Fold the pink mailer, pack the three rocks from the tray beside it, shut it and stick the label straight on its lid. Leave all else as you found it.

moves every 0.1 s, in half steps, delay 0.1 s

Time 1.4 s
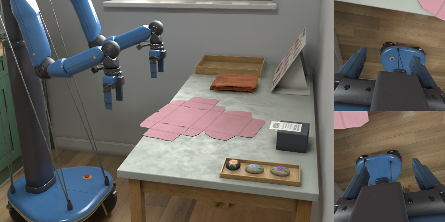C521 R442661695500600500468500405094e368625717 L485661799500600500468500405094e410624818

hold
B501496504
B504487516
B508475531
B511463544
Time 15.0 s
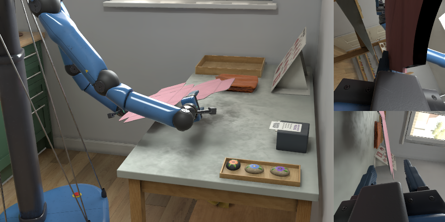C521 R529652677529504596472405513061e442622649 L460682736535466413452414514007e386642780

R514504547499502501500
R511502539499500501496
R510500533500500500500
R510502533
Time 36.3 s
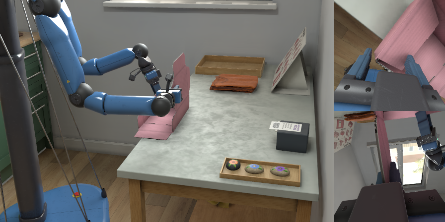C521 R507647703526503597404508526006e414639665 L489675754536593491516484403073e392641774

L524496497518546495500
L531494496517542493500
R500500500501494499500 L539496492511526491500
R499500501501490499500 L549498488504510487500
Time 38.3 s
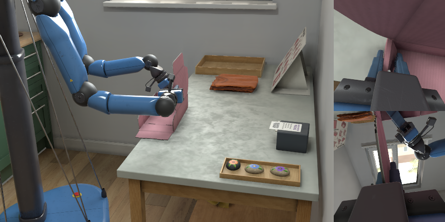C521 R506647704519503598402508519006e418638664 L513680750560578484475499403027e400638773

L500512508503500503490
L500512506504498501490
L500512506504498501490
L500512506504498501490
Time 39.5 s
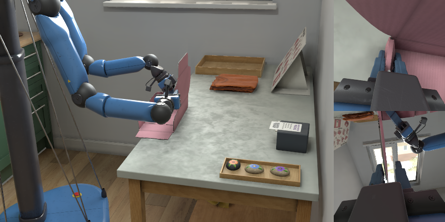C521 R502647685519502598402508519026e418637658 L513680751560578482475497403021e400639774

R501500493
hold
hold
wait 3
R504500501
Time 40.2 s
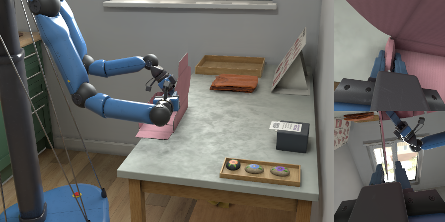C521 R502647682519502598402508519026e419636657 L513680751560578482475497403020e400639774

hold
hold
hold
L500516506517498499500
L502518507524498497500
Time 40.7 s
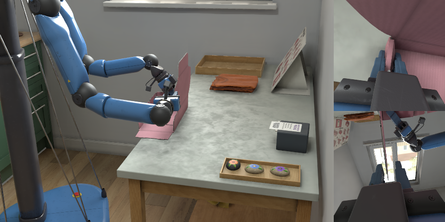C521 R502647682519502598402508519026e419636657 L513680751560578482475497403020e400639774

L500522508528498496500
L502526510531498496500
L502532510524498497492
R504504501 L500536508516498501492
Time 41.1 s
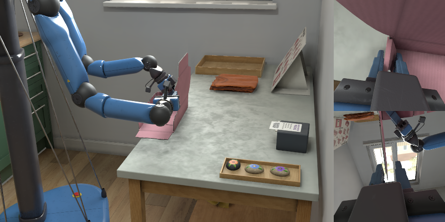C521 R502647682519502598402508519026e419636657 L514680751563577491475509404026e399639772

L500542508
L499546507
L499550507
L499552507
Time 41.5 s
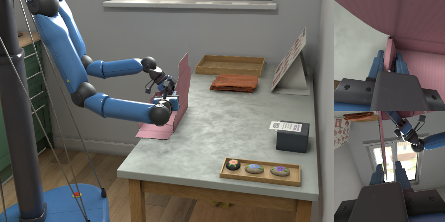C521 R501647682519502598402508519026e419636657 L514681752564576493475512404025e399639772

L499550507
hold
L499532504503498506500
L497522503495498509500
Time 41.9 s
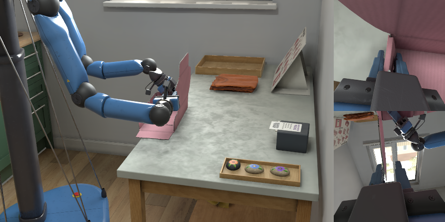C521 R502647682519502598402508519026e419636657 L514682752564577493475512404024e399639772

L497514500488500508492
L499506499486500506500
L499504499492500503492
hold
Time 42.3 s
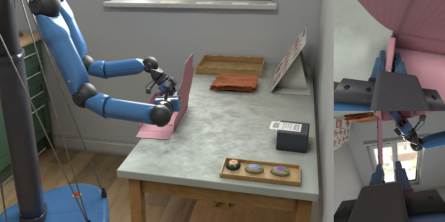C521 R502647682519502598402508519026e419636657 L514683752560579486476501403018e399639773

L500504500500500500493
hold
L499504501501500499494
hold
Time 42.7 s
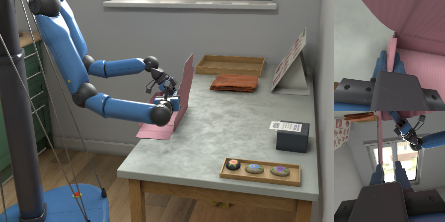C521 R502647682519502598402508519026e419636657 L514683752560579485476499403015e400638773

hold
L499502501514502496500
L499498504524502495500
L502498507529500494500
L503502508532498491500
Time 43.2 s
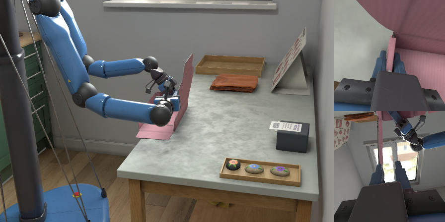C521 R502647682519502598402508519026e419636657 L513683752560579488475504403016e399639773

L502504504525498493500
hold
hold
L502506504
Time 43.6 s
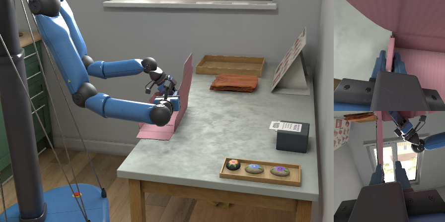C521 R502647682519502598402508519026e419636657 L513682752562578497475516405018e399639772

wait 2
L502510504
L502516504
L502520504
L500524503
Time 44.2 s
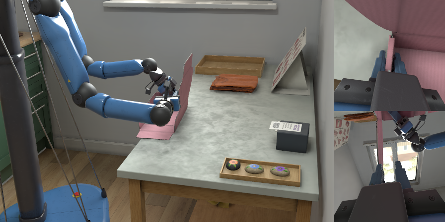C521 R502647682519502598402508519026e419636657 L514683753562578496475516405018e399639772

L500528503
L500534503
hold
L502536504
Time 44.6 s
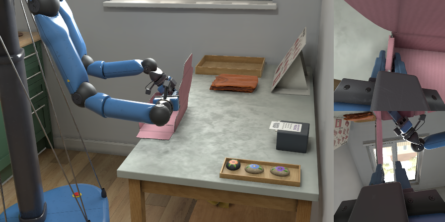C521 R502647682519502598402508519026e419636657 L514683753563578497475517405019e399638772

hold
hold
L500536503506496500506
L501536501501496499500
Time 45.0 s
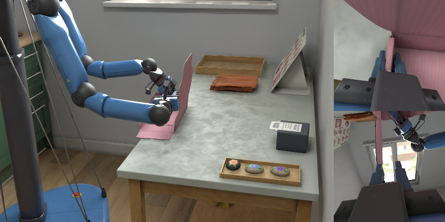C521 R502647682519502598402508519026e419636657 L514683753563578497475516405019e400638772

L500536500497498500500
L500538500496498502506
L500536500499498501506
L501532499499500499500
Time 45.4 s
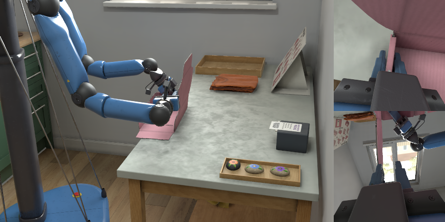C521 R502647682519502598402508519026e419636657 L513684752561579494476511404018e400638772

L501532499499500499500
hold
hold
L503530500500502497506
hold
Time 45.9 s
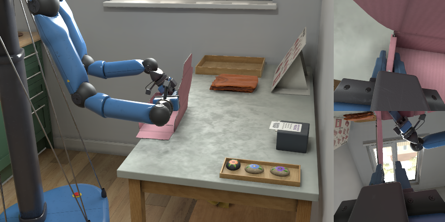C521 R502647682519502598402508519026e419636657 L513684752561579493476510403016e400638772

hold
hold
L501520499496502499492
L501512499490502499500
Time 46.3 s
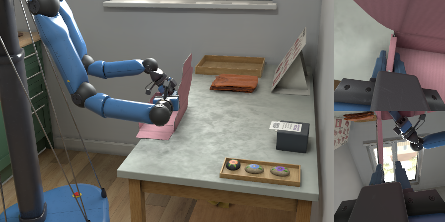C521 R502647682519502598402508519026e419636657 L513684752561579492476509403016e400638772

L501504499490502499500
L501498499490502499500
L501496499494502497495
hold
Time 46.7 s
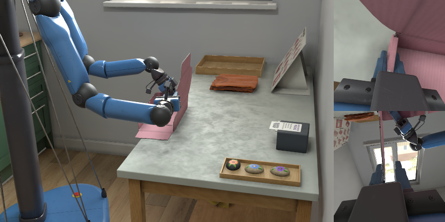C521 R502647682519502598402508519026e419636657 L513684752559580485476500403013e400639773

hold
L500498500
hold
hold
hold
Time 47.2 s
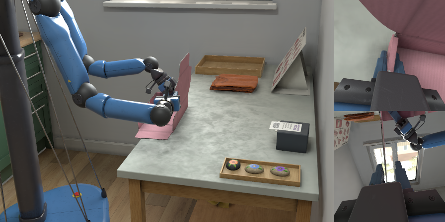C521 R502647682519502598402508519026e419636657 L513683752559579485475500403013e400639773

hold
hold
L500502500
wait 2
R471510509478496488473 L499500501500500500490
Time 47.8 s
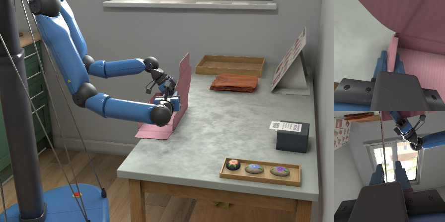C521 R502647682519502598402508519026e419636657 L513683752559579485475500403013e400638773

R443522516455494475500
R432526522445492472500 L507498504500504500500
R431528526442488472500 L514498505500506500500
R434530529442484475500
